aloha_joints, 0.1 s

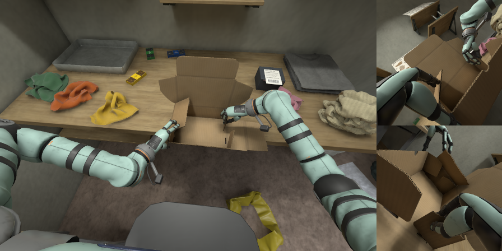R joints 37 29 -21 85 99 -84 -34, 514 -109 851, 13 17 -98, 12 97 19, 0, tips 12 34 104, 17 44 106, 1 43 105. L joints 55 60 -97 134 115 81 -97, 397 101 895, 59 -28 -75, -68 32 -66, 80, tips 13 8 104, 17 -83 106, 4 -86 105. Torso joints 259. Base. Head 6 49. Camera 121 10 1374, 56 6 -82, 10 -100 -1
[0.963, 1.046, -1.691, 2.346, 2.003, 1.419, -1.689, 0.99, 0.013, 0.008, 0.104, 0.017, -0.083, 0.106, 0.004, -0.086, 0.105, 0.651, 0.506, -0.372, 1.491, 1.727, -1.468, -0.596, 0.00, 0.012, 0.034, 0.104, 0.017, 0.044, 0.106, 0.001, 0.043, 0.105, 0.259, 0.000, 0.000, 0.000, 0.099, 0.861]

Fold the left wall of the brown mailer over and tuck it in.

[0.915, 0.946, -1.662, 2.328, 1.920, 1.625, -1.820, 1.00, 0.013, 0.008, 0.104, 0.020, -0.089, 0.103, 0.004, -0.086, 0.105, 0.651, 0.499, -0.373, 1.468, 1.724, -1.467, -0.615, 0.00, 0.016, 0.060, 0.091, 0.016, 0.023, 0.096, 0.004, 0.034, 0.100, 0.256, 0.000, 0.000, 0.000, 0.101, 0.859]
